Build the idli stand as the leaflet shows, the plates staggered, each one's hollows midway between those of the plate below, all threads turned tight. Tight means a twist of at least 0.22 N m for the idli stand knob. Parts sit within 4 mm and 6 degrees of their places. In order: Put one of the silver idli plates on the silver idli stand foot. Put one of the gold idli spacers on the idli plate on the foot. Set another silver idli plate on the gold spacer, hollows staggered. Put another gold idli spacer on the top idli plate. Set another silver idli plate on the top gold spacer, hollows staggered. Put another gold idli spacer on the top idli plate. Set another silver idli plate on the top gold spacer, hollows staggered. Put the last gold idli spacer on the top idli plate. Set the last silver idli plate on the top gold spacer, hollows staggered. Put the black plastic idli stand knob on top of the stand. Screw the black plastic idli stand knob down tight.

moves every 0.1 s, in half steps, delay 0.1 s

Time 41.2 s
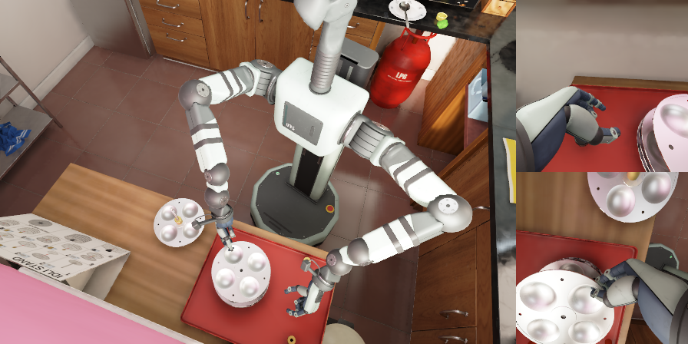C560 R475730315536549420480587544000t512534604i519543605m503543604r491536547e452651403 L525735269427568505494485599024t513486604i512435605m505463562r492466555e616664316

R426458557497518498500t506528485i497486493m501488493 L541520424481508506500
R423458557500518500500t506529484i497485493 L536518434484508505500
R423458557500518500500 L526512452489506504500
R427460555500518500500m500487492 L518508469493504502500
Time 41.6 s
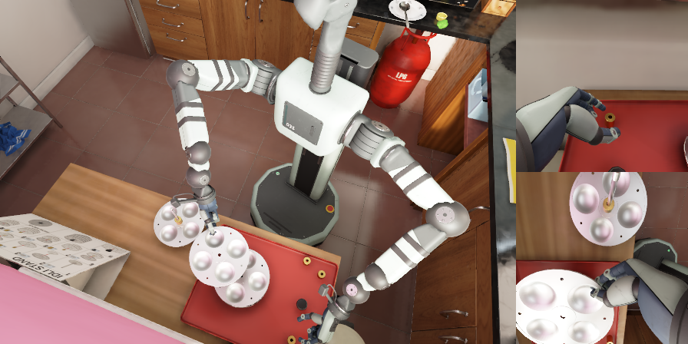C560 R459721327526547416487588546000t513534604i519542605m504543604r491536547e445645419 L533740253424565502501498600024t513486604i512435605m505463562r492466555e616670315

R434462553500516500500 L508502486
R441466546500514500500 L501498498497500500500
R454476536500510500500
R471482523500508500500
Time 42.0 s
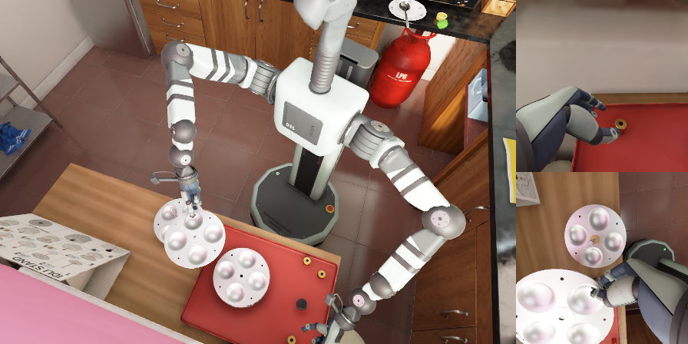C560 R445714337516547413493588547000t512534604i518542605m505543604r491536547e442643430 L535740250424564501502500600024t513486604i512435605m505463562r492466555e615671315

R486490512
hold
hold
L500498503
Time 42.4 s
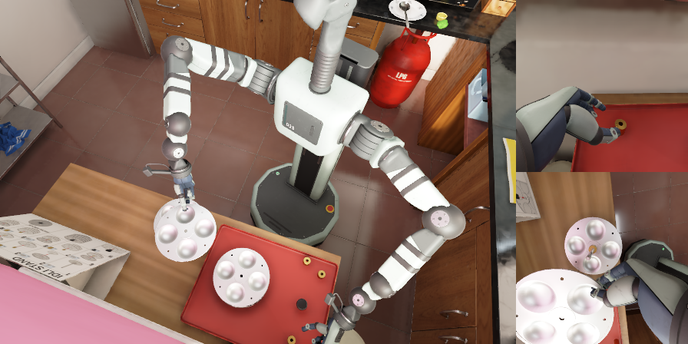C560 R442712339514548413494588547000t512534604i518542605m505543604r491536547e442642432 L535740250424564501502500600024t513486604i512435605m505463562r492466555e615671315

hold
hold
R489498519 L492514501
R473498537500502500500 L483532500
